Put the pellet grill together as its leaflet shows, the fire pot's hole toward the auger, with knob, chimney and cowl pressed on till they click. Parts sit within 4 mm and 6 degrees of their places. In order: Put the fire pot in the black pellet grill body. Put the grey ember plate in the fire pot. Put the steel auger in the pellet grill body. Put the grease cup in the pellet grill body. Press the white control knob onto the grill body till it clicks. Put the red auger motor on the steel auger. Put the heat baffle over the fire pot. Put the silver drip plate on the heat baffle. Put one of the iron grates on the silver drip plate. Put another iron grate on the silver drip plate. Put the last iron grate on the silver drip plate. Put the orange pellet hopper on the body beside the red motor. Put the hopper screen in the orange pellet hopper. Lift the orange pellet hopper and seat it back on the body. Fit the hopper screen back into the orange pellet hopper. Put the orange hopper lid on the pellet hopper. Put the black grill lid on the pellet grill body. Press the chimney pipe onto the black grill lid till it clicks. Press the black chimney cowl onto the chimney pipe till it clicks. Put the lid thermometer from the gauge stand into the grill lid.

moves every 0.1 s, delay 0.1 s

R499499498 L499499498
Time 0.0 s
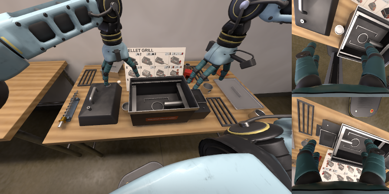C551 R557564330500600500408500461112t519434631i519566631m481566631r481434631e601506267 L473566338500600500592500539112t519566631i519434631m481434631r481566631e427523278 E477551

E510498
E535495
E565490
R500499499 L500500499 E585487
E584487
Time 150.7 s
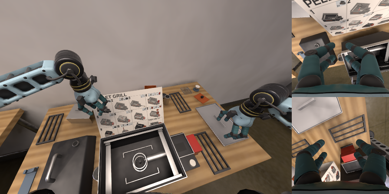C547 R595612309500600500487500401075t519455631i519545631m481545631r481455631e623567238 L438591325501600499600499508025t519520631i519479631m481479631r481521631e380549276 E500547

L434500540501451501500e494497489
L434501540501451502500
L434501540500451502500
L434502540500451502500
L434502540501451501500
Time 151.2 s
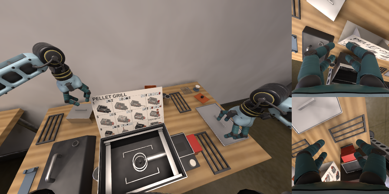C547 R595611309500600500487500401075t519455631i519545631m481545631r481455631e623567238 L414591341501600499575500566025t519521631i519479631m481479631r481521631e379548274 E500547

L435503540501451502500
L436503540501451502500
L438506538501452502500
L445515534501458502500
L454528528501465502500
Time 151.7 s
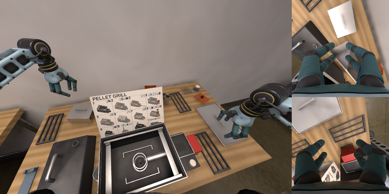C547 R595611308500600500487500401075t519455631i519545631m481545631r481455631e623567238 L391593356501600499523501597026t519521631i519479631m481479631r481521631e383548281 E500547

L467546519501475502500
L479562512501484502500
L488575506
L495581502
L498576500
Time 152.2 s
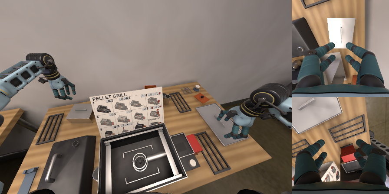C547 R595611308500600500487500401075t519455631i519545631m481545631r481455631e623567238 L382615362501600499500501600026t519521631i519479631m481479631r481521631e387555285 E500547

L500565499
L501546499
L501529498
L501515499
hold
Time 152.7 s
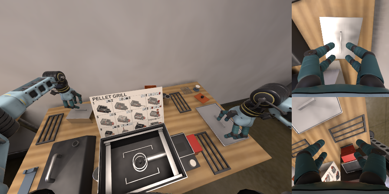C547 R595611308500600500487500401075t519455631i519545631m481545631r481455631e623567238 L382632361500600499500501600026t519521631i519479631m481479631r481521631e389562287 E500547

hold
L500501499
hold
hold
hold
hold
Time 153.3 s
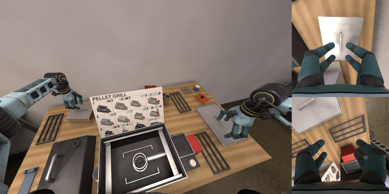C547 R595611308500600500487500401075t519455631i519545631m481545631r481455631e623567238 L382633362500600500500500600026t519521631i519479631m481479631r481521631e389563287 E500547

hold
hold
L501499498
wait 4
L500502499t500498499i500503499m500503499r500498499
L500506499t500493498i500510497m500511497r500490497
L500515499t500498499i500503499m500504499r500497499
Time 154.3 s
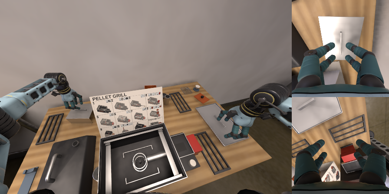C547 R595611308500600500487500401075t519455631i519545631m481545631r481455631e623567238 L382634361500600500500500600020t519518630i519482630m481482630r481519630e389563287 E500547

L500523499501500500500t500493498i500510497m500511496r500490497
L500529499t500500501i500500501m500501500r500500501
L500529499t500495499i500508498m500508497r500492498
L500523499t500503502i500495503m500494503r500504503
L500514499i500495502
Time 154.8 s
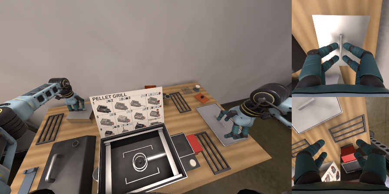C547 R595611308500600500487500401075t519455631i519545631m481545631r481455631e623567238 L382643362500600500500500600009t519514630i519489629m481490628r481512629e392567288 E500547

L500507499r500506502
hold
Lt500501500m500498500
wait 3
Lt500495500i500505500m500504500r500495500
hold
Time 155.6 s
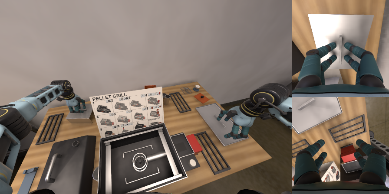C547 R595611308500600500487500401075t519455631i519545631m481545631r481455631e623567238 L382645362500600500500500600018t519517631i519483631m481483631r481518631e393568289 E500547

Lt500495500i500505500m500505500
Lt500495500i500505500m500505500r500495500
Lt500495500i500505500m500505500
Lt500495500i500505500m500505500r500495500
Lt500500499i500502500m500505500r500495500
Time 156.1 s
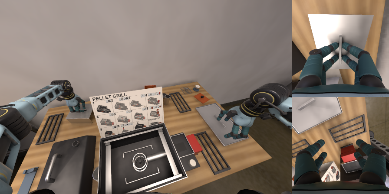C547 R595611308500600500487500401075t519455631i519545631m481545631r481455631e623567238 L382645362500600501500499600004t519510631i519490631m481489631r481511631e393568289 E500547

Lt500501500i500500499m500499500r500498500
Lt500493497i500510496m500509496r500492496
Lt500486494i500518491m500517491r500483491
Lt500482492i500524487m500524487r500477487
L500499498t500484492
L500496498
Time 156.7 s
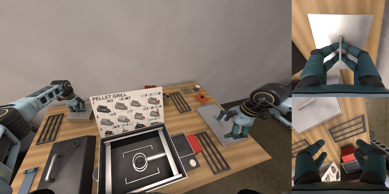C547 R595611308500600500487500401075t519455631i519545631m481545631r481455631e623567238 L382645362500600500500500600000t519508631i519492631m481492631r481508631e393568288 E500547

L500487498
L500474499
L501454499
L500436499
L501422499e488469494
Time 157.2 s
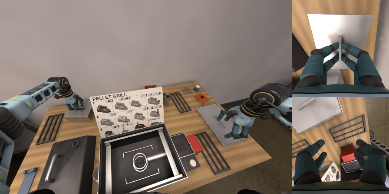C547 R595611308500600500487500401075t519455631i519545631m481545631r481455631e624567237 L382635361500600501500499600000t519508631i519492631m481492631r481508631e389563286 E500547

L501413499e491467496
L501409498e494465498
L501408498
L503409497
L506413494
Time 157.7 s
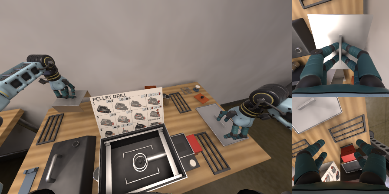C547 R595612308500600500487500401075t519455631i519545631m481545631r481455631e623567238 L382603362500600501500499600000t519508631i519492631m481492631r481508631e386552284 E500547

L516422487499499500500
L528434479499498500500
L543450468499497500500
L556463459499496500500
L565473452499496499500
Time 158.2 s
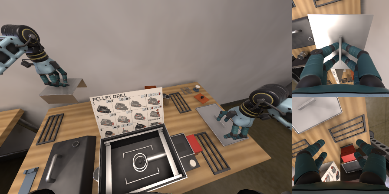C547 R595612308500600500487500401075t519455631i519545631m481545631r481455631e623567237 L392580354499600501497499600000t519508631i519492631m481492631r481508631e383545280 E500547

L570479448499496499500
L573481445499496499500e491496484
L574483445499495499500e495494490
L574484445499495499500
L573487445498495499500
